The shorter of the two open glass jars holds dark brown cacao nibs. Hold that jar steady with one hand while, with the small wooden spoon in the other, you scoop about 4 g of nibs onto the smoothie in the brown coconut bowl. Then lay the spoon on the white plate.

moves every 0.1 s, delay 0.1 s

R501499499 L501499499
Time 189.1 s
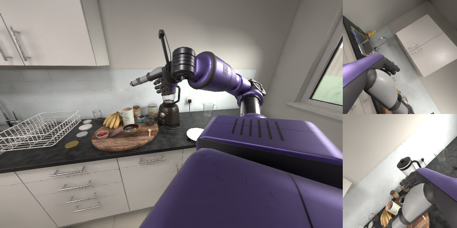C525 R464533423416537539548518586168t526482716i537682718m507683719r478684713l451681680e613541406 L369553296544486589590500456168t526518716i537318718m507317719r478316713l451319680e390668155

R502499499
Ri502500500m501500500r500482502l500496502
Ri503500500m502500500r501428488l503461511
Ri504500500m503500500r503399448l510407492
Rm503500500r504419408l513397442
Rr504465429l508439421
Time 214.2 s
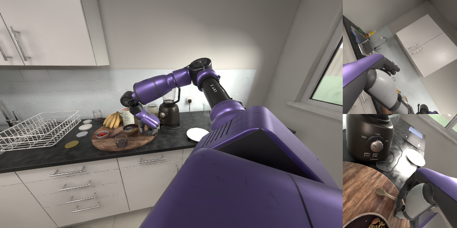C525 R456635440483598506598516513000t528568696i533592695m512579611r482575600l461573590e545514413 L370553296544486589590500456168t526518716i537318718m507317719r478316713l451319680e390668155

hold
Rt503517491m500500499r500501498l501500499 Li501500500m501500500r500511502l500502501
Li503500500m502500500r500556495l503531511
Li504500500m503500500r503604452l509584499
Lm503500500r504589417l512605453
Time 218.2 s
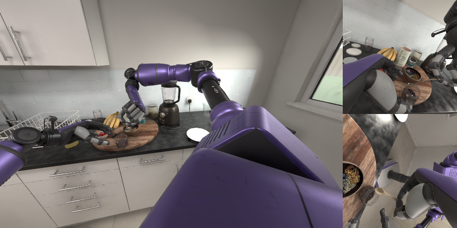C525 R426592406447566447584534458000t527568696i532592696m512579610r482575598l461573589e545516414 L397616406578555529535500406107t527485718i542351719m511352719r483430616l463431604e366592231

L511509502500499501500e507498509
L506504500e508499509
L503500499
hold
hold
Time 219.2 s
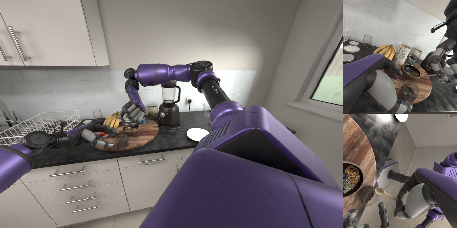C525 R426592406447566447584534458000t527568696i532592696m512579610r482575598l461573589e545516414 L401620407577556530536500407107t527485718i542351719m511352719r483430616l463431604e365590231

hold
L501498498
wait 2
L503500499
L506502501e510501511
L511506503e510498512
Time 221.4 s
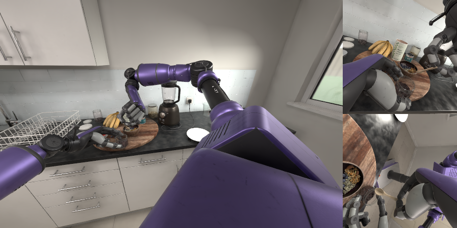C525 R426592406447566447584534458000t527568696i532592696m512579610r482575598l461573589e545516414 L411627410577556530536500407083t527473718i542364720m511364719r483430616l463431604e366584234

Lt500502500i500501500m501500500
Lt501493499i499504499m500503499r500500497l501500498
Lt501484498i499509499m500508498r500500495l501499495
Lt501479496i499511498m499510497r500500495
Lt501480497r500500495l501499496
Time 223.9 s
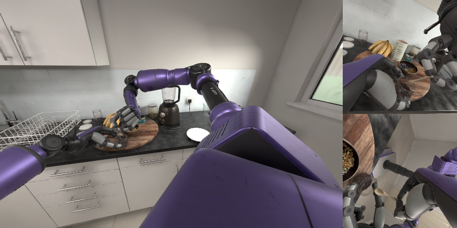C525 R418594395441553439580533450000t527568696i532592696m512579610r482575598l461573589e545520415 L411627410577556530536500407074t527470718i542368719m511371719r483425598l461426589e366584234

R501507499500497498500
R500514501499497497500
R500520502497498498500
R500523503497499499500
R501523504497500499500e469514500
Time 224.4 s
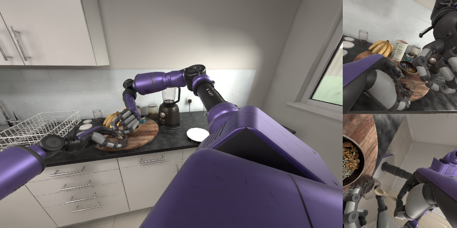C525 R418602395446553435584528453000t527568696i532592696m512579610r482575598l461573589e537523415 L411627410577556530536500407074t527470718i542368719m511371719r483425598l461426589e366584233

R501520504498501500500e470509499
R500518505499501500500e473509498
R500515506
R500514506t502519489
R500511503506501501500
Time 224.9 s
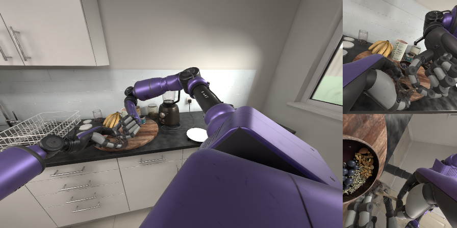C525 R418612399446551433584526452000t526568696i532592696m512579610r482575598l461573589e532526415 L411628410577556530536500407074t527470718i542368719m511371719r483425598l461426589e366584233

R501508501512501503500
R502505499517501503500
R503504499519500503500
R502503497520500503500
R504502494520500502500 L501498498500499500500
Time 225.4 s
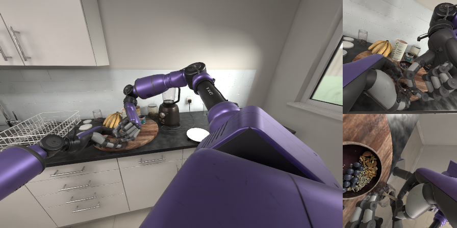C525 R417618400441563450581545461000t526568696i532592696m512579610r482575598l461573589e542517413 L411628410577556530536500407074t526470718i542369719m511371719r483425598l461426589e367584234

R505500490519500502500e501483493
R505499487518500501500e500485493
R505498486518500501500e496482491 Li498508499m499506499
R505498484518500502500
R505499484518500502500 Lt503482497
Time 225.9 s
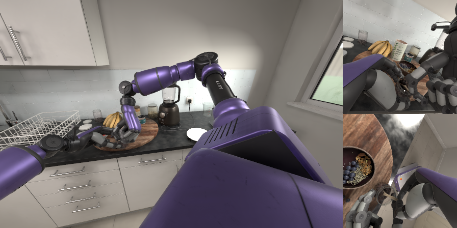C525 R418618396436572475577561480000t526568696i532592696m512579610r482575598l461573589e552504409 L411627410577556530536500407074t525471718i541369719m511371719r483425598l461426589e366584233

R505498486518500501500
R505494486517500501500 L500500500
R505491487516500501500e481478486
R505492491513500500500t505514495i502487494e481489493 Lt502479497
R503493495509500500500e482497498
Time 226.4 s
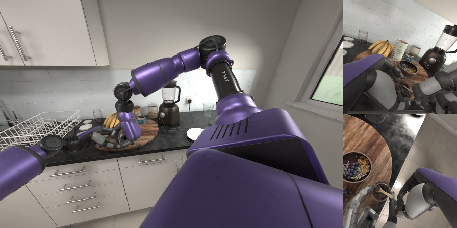C525 R419616391432573497573568499000t526573693i532592696m512579610r482575598l461573589e552492401 L411628410577556530536500407074t526471717i541369719m511372719r483425598l461426589e367585234

R502496497
R501497498t505515494 Li499509499m500507499
Ri503487493
hold
R501499499500500500500t505513494i503488494m500501499r500501499l500500499 L502499498
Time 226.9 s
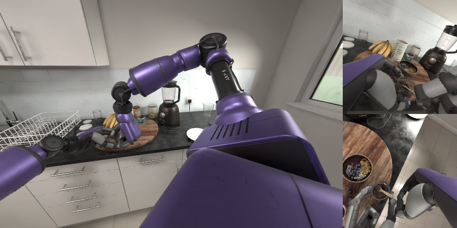C525 R419615391432573501573568503000t527572695i533591696m512579610r482575598l461573589e552490400 L411628410577556530536500407074t526470717i541369719m511371719r483425598l461426589e366584233

Rt504508496i501492496m500501495r500502496l500501497
Rt502503498i499497498l500501497
Rt502498500i499502501m500501496r500502496l500502497
Rt502498500i500503501m500499503r500499502l501499502 Lt501482498m500506498
Ri500503501m500498508r500498506l502497506
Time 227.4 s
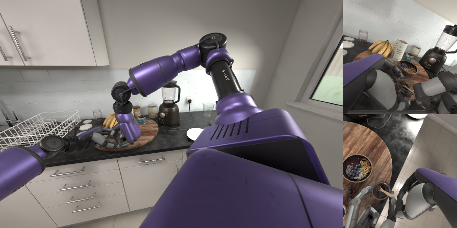C525 R419615391432573501573568503000t528570695i533592697m512580605r483577594l460575585e551490400 L411628410577556530536500407074t526470717i541369719m511371719r483425598l461426589e366584233

Ri500501500m499497510r500497508l502497507
Rt501507497i501493497m499498508r500498507l501498506
Rt502513494i502487493m500500503r500499503l501499502
Rt502515494i502486493m500501498r500501498l500501499
Rt501509496i501492495m500501495r500501496l500501496
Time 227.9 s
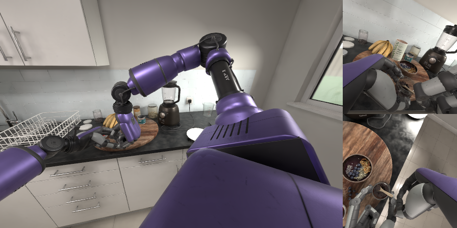C525 R419615391432573501573568503000t529572694i534592696m511577616r483573603l462571594e552490400 L411628410577556530536500407074t526470717i541369719m511371719r483425598l461426589e366584233

Rt501503498i500497498m500501495r500501496l500501496
Rt500498500i499502500m500501495r500501496l500502496
Rt500497501i499503501m500501497r500502497l500502498
Rm500499503r500500502l501500502
Rt500502499i500498499m500498507r500498506l501497505
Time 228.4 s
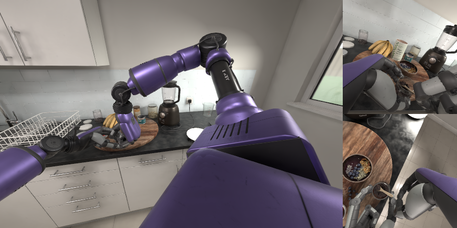C525 R419615391432573501573568503000t529569694i533594697m511579609r483576597l461574588e552490400 L411628410577556530536500407074t526470717i541369719m511371719r483425598l461426589e366584233

Rt501509496i501491495l501498505
Rt500500501i499500501m500499517r500496515l501496513
Lt500481498m500507499
hold
Rt501501499i501499498m500500501r500500501l500500501
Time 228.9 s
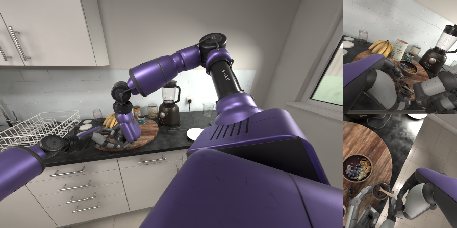C525 R419615391432573501573568503000t529570695i532595698m511576629r483570615l462568603e551490400 L411628410577556530536500407074t526470718i541369719m511371719r483425598l461426589e366584233

Rt502508496i502492495m500500495r500500495l501501496
Rt502514493i503487492m500499494 L501499499t500483498i500509499
Rt501510496i501491495m500500494r499500495l502501496
Rt500504498i500496498m500500494r499500495l502501496 Lt499484498m500506499
Rt500499500i499501500m500500494r499501495l501501496
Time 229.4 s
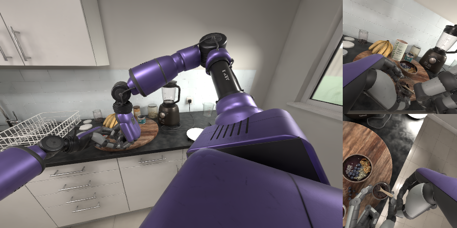C525 R419615391432573501573568503000t529572693i533592696m511576622r483570609l463569599e552490400 L411628410577556530536500407074t526470718i542369720m511371719r483425598l461426589e366584233

Rt500495502i499505502m500500495r500501495l501501496 Lt499485498i499508499
Rt500495501m500500495r500501495l500501496
Rt500498500i500502500m500502497r500502497
Rt501507497i501493496m500501500r499502499l500501500
Rt502514494i502486493m500501500r499502500l500501500
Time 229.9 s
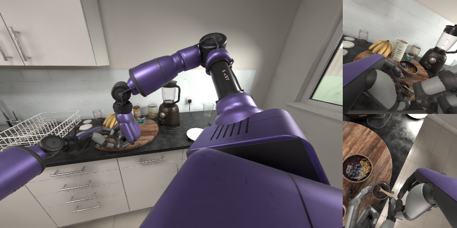C525 R419615391432573501573568503000t529569694i533595696m511577615r483572602l462571593e552490400 L411628410577556530537500407074t526470718i542368720m511371720r483425598l461426589e366584233

Rt502514495i502487494m500501498r500502498l500501498
Rt501508497i501493497m500501495r500501495l500501496
Rt500503499i500498499m500501495r500501496
Rt500498501i500502501m500501495r500501496l499501497
Rt499495502i499505502m500502496r500502497l499502497
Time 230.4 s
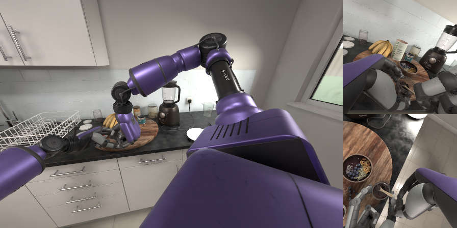C525 R419615391432573501573568503000t529571693i533594696m511579609r483574598l461573589e552490400 L411628410577556530537500407074t526470718i542368720m511371720r483425598l461426589e366584233

Rm500500503r500501501l501500501
Rt500499500i500500501m500498508r500499505l502498505
Rt501507497i501492497m500498508r500498507l502497506
Rt502514494i502485493m500499503r500499503l501499503
Rt502514495i502487493m500501498r500501498l500501499
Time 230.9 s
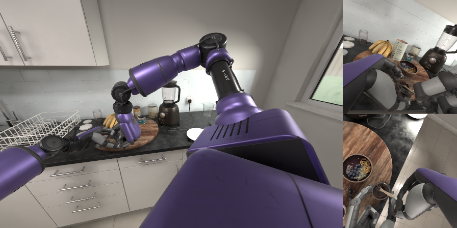C525 R419615391432573501573568503000t529571693i533593696m511577615r483573603l462571593e552490400 L411628410577556530537500407074t526470718i542368720m511371720r483425598l461426589e366584233

Rt502508497i502492496m500501495r500501496l500501496
Rt501503499i501497498m500501495r500501496l500501496
Rt500498500i500502500m500501495r500501496l499501497
Rt499495502i499505502m500501496r500502496l499502497
Rm500499502r500500501l501500502
